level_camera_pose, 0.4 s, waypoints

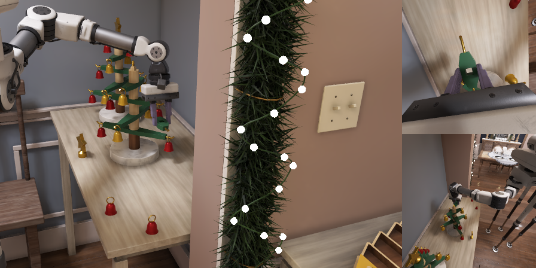R -101 602 1430, 7 98 -16, -92 0 -38, 35. Base. Camera 800, 2 41 91, 100 -4 0
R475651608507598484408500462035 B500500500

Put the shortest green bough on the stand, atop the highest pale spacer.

R468616621509598485413501451025
